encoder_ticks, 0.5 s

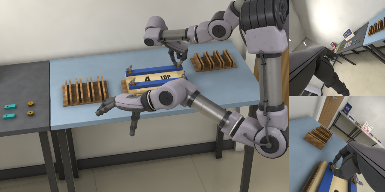R joints 30 1 47 -16 -110 152, 447 -357 119, 0 -1 -100, -90 -44 0, 7, tips 8 31 124, 22 61 126, 5 44 68, -11 40 61, -27 38 55. L joints -20 18 130 0 -50 0, 433 341 310, 41 23 -89, -91 21 -36, 96, tips 15 12 123, 26 -105 124, 5 -106 125, -16 -106 122, -40 -102 103. Torso joints 658. Base. Camera -86 1400 1264, 30 -75 -59, -94 -35 -3
2385,2061,2581,1861,801,3778,7,8,31,124,22,61,126,5,44,68,-11,40,61,-27,38,55,1818,2253,3528,2048,1483,2048,96,15,12,123,26,-105,124,5,-106,125,-16,-106,122,-40,-102,103,658,0,0,2048

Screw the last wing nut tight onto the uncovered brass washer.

2413,2074,2548,1940,777,3883,3,15,33,124,22,60,125,5,43,70,-12,41,63,-27,38,57,1816,2259,3528,2048,1485,2053,96,15,12,123,26,-105,124,5,-106,125,-16,-106,122,-40,-102,103,658,0,0,2048
